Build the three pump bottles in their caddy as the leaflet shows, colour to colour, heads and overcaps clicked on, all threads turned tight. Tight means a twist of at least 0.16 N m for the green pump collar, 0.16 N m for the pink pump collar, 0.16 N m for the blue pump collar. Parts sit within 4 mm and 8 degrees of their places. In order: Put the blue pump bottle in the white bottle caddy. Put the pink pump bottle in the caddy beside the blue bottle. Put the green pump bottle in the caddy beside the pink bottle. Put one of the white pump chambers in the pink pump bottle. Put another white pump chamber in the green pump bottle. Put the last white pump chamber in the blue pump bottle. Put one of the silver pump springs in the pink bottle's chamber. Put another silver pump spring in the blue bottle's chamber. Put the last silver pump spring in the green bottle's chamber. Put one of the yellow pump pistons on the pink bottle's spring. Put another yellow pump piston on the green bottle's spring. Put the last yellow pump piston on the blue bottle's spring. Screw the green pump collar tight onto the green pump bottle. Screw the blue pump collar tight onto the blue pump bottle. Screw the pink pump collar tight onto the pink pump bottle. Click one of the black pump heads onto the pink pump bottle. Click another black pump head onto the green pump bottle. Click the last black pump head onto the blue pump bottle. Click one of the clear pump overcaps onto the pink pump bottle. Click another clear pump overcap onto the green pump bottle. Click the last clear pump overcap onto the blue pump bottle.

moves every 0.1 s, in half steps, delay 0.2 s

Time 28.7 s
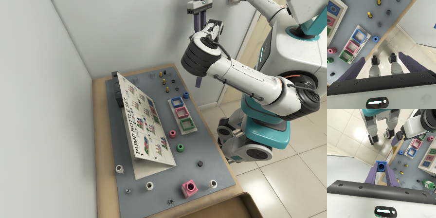C554 R554610458518597482431500428029e609566495 L550644407500600500542500591128e524561338

R531498514500470498500e525478503
R514502508500486498500e510490500
hold
R500500500
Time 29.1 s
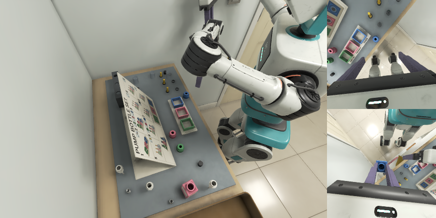C554 R563609461523597487452500412029e615561496 L550644407500600500542500591128e524561338

hold
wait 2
B499500503
B499500511
B500500522
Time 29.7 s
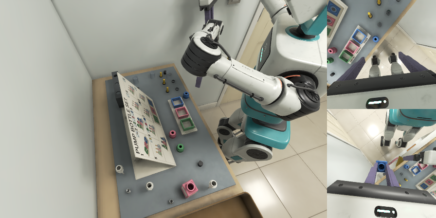C554 R562609461523597487453500412029e615561496 L550644407500600500541500591128e524561338

B501500534
R498500498500498500500 L498500498 B500500545
B500500555
B500500563
